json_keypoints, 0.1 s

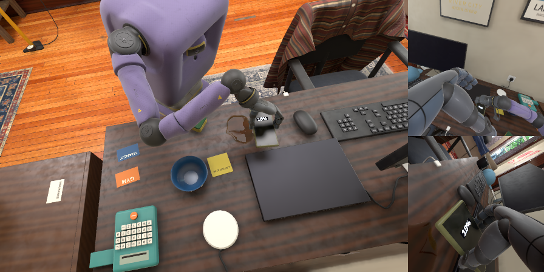R 633 -178 97, 25 -27 -93, 80 60 4, 66, tips 16 -2 106, 26 80 106, 7 80 106. L 496 39 453, -20 -75 -63, -98 21 6, 83, tips 17 11 104, 26 -92 107, 7 -92 107. Camera 737 -581 713, -35 36 -87, 81 58 -9
{"right": {"points": [602.6, -146.1, 208.0, 598.6, -204.5, 94.7, 667.4, -152.3, 98.3], "thumb": [16.3, -1.8, 105.9], "index": [26.3, 80.3, 106.5], "middle": [7.2, 80.2, 106.5]}, "left": {"points": [519.7, 128.5, 529.1, 445.8, 49.7, 455.9, 545.9, 28.1, 449.9], "thumb": [16.7, 10.8, 104.2], "index": [26.3, -91.7, 106.6], "middle": [7.2, -91.7, 106.6]}}

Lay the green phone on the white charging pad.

{"right": {"points": [609.9, -198.5, 208.5, 612.7, -252.3, 95.4, 669.0, -208.0, 98.5], "thumb": [22.0, 40.4, 100.8], "index": [26.3, 49.4, 100.5], "middle": [7.2, 64.1, 105.5]}, "left": {"points": [520.0, 128.4, 528.8, 445.9, 49.6, 455.8, 546.0, 28.0, 449.7]}}
